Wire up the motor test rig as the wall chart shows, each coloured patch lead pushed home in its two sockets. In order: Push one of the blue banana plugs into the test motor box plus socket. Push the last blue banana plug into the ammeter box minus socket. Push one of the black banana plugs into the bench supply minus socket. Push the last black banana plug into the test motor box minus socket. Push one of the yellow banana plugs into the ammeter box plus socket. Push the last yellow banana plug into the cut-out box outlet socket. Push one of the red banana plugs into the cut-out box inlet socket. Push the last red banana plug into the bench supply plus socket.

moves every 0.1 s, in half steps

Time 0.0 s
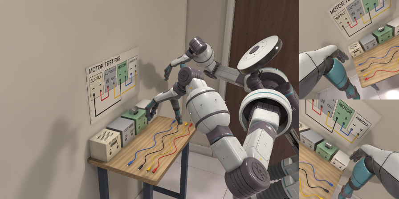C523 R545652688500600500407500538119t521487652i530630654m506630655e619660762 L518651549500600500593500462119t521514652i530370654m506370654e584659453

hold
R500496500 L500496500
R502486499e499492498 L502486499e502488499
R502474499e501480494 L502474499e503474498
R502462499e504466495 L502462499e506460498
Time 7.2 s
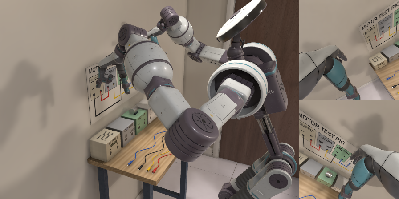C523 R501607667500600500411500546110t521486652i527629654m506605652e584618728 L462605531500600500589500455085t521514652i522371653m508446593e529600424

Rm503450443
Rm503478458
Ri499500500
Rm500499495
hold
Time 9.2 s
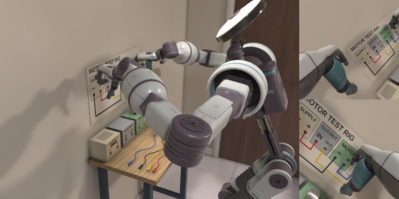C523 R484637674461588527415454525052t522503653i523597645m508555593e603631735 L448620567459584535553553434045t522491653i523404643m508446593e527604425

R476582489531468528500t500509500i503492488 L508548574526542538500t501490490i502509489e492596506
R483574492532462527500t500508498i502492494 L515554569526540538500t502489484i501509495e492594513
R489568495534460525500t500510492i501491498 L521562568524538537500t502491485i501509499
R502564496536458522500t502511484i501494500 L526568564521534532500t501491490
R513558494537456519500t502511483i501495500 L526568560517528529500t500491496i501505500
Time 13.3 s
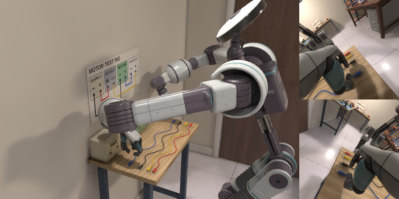C523 R541718689500600500585500447011t525536633i526581635m508554593e612626738 L477718576500600500415500553011t524465633i526419635m508446593e474621495

R506546498502494499500t500501500i500499500m500499500 L496540493499492498500t500499500i500501500m500499500
R504548499500496500500t500501500i500499500m500500499 L496546493500490500500t500499500i500501500
R503540501t500504499i501496499m500500497 L497546495t500496499i500503499m500500497
R500526500t500499500i500499500m500500501 L499540498500496500500t500501500i500501500m500501500
R495512503t500499501i500501501m500500502 L500528500t500500501i500499501m500500501
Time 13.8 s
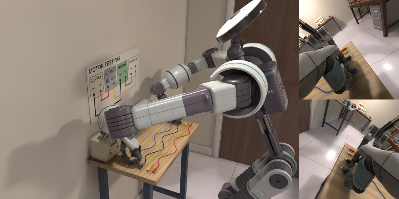C523 R542729689501600500586499449006t525539632i527577634m509554591e610631736 L476729575500600500412500548007t524462632i526422634m509446591e475627496

R492506506 L500518500t500501501
R486502507
R487504506
R492510506
R498514504
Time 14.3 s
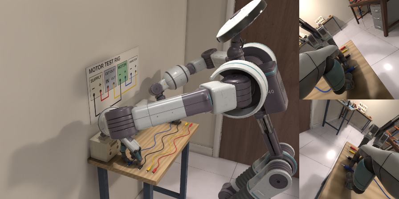C523 R540730691501600500586499449009t525537633i526580636m508554593e608632736 L476731575500600499412501548009t524463633i526421635m509445593e475628497

R500510500 Li499499501
hold
Rt499500500i499500501 Li499498501
hold
Rt500502500i500499501 Lt500498500i500500501
R498508501t500505500i500496501 L500506500t500495500i500504501
hold
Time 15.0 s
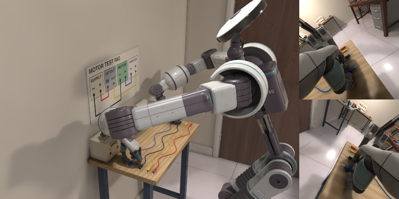C523 R540731691501600500586499449008t524538633i526579635m509554593e607632736 L476731575500600499412501548008t524462633i526422635m509445593e475628497

R498508501i500496501 Li500504501
R498508501500498500500t500502500i500496501 Lt500498500i500504501
Rt500502500i500496501 Lt500498500i500504501
Rt500503500i500496501 Lt500497500i500504501
Rt500499500i500501501 Lt500501500i500499501
